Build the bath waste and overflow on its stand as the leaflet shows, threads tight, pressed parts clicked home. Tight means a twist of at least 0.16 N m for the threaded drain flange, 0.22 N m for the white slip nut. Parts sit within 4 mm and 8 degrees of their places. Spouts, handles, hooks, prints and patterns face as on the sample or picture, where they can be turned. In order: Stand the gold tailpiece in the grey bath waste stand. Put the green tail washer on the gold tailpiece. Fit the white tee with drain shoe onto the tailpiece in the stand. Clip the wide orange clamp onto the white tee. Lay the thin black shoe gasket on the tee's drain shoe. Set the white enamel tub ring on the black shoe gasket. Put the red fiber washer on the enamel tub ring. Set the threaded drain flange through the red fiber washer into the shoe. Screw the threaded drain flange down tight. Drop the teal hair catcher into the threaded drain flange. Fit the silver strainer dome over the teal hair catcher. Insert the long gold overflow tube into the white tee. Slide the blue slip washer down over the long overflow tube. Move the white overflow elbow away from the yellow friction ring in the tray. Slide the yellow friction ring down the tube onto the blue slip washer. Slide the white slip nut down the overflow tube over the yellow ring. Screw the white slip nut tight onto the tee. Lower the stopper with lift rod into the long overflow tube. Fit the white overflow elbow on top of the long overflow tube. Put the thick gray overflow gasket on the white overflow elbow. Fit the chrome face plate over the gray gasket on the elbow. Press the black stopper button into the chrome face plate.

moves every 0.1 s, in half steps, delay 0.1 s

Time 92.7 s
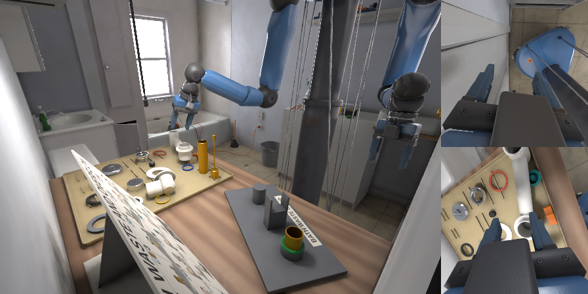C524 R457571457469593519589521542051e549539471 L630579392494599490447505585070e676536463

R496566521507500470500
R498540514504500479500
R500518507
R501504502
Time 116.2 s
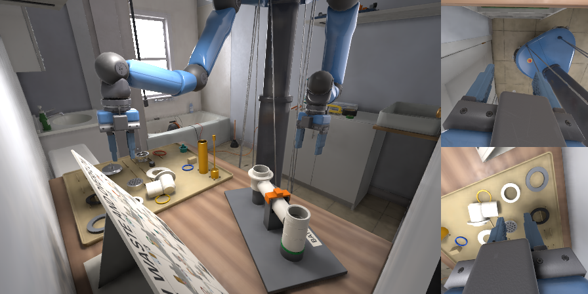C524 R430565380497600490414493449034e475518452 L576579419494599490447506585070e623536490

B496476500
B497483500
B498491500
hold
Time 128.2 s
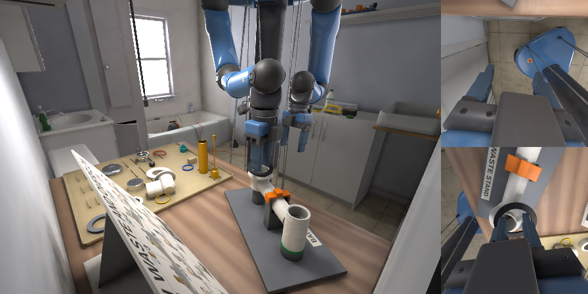C524 R528570374500600500427500432029e509518450 L566579424494599490447505585070e613536496

R508518527
R504520509 L500500500
R501514502
hold
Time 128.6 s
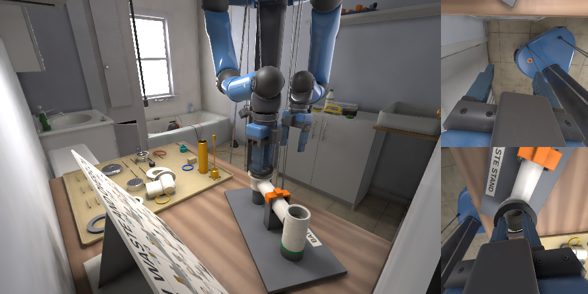C524 R529574379500600500427500432029e509523456 L566579424494599490447505585070e613536496

R500500500
R500500500500500500490
R500500500500500500490
R500500500500500500490
R500500500500500500493
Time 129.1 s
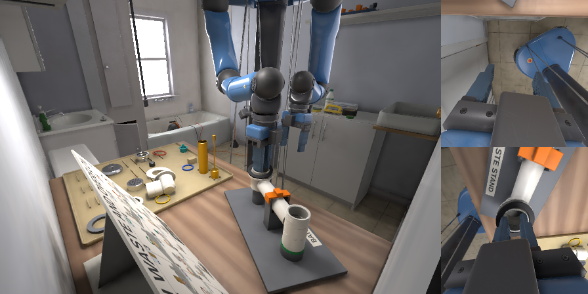C524 R529574379500600500427500432019e509523456 L566579424494599490447505585070e613536496

hold
R500492500
R500484500
R500482500
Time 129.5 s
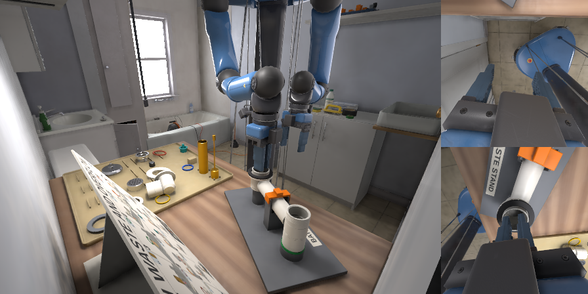C524 R529573379500600500427500432015e509523456 L566579424494599490447505585070e613536496

R500484500
R500490500
hold
R500498500
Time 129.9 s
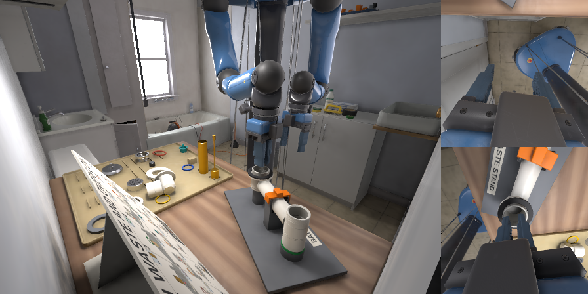C524 R529571379500600500427500432015e509522456 L566579424494599490447505585070e613536496

hold
R500496500
R498484501
R497468500494502499500
R492452499479502496500
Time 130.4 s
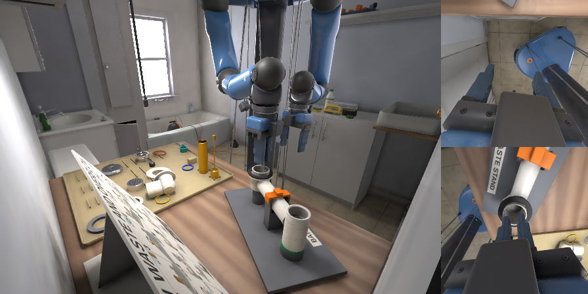C524 R529568379500600499427500432015e509522456 L566579424494599490447505585070e613536496

R482440503464502492500
R462428513460504493500
R443422524464506495519
R424432533476506498500
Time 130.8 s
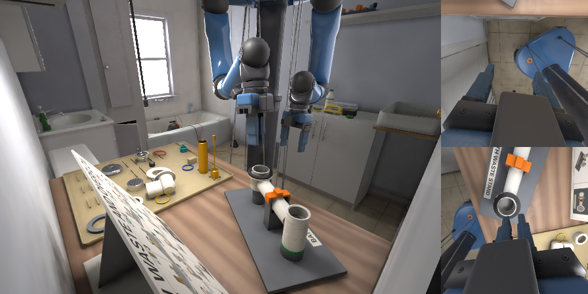C524 R523554380505596474425486436015e506529466 L566579424494599490447505585070e613536496

R413452538488506504500
R406472544495508506500
R401486548498510507500
R399500549498512507500
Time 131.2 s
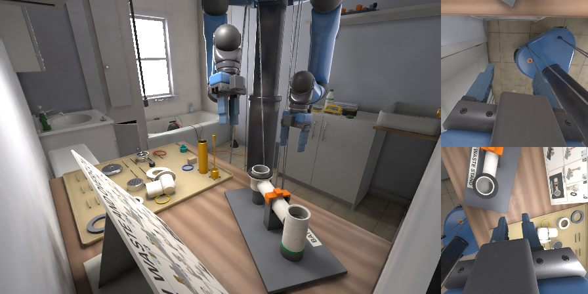C524 R503544390501593464422478442033e499534475 L566579424494599490447505585070e613536496

R400512551499512508500
R402522552502512509500
R405530550502512509500
R406540549505512506500
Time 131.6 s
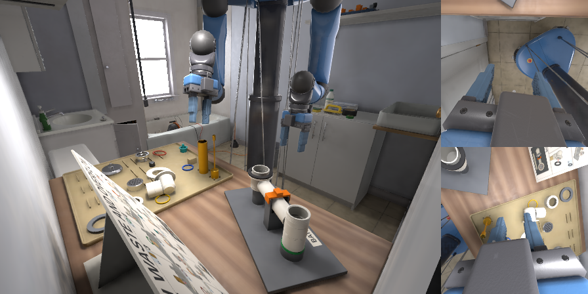C524 R481547401493593464418474449034e494537486 L566579424494599490447505585070e613536496

R411548548509512506500
R416556544511512504500
R420564543512510503500
R424570543513510500500
